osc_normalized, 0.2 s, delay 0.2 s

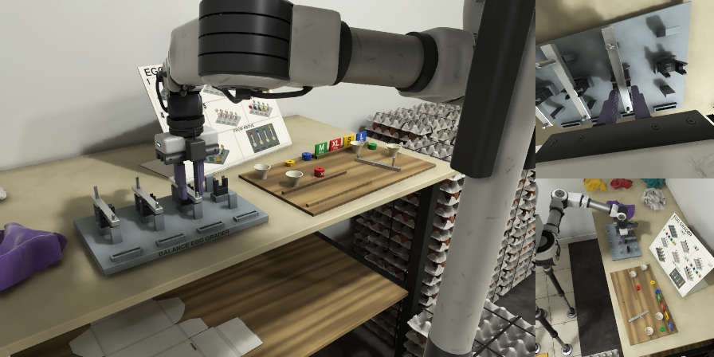R 612 341 68, 0 -1 -100, 20 -98 1, 24. Base. Camera -153 518 423, 84 -38 -39, -41 -91 1

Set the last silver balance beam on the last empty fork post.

[0.024, -0.113, 0.112, 0.003, -0.002, -0.041, 0.47, 0.000, 0.000, 0.000]
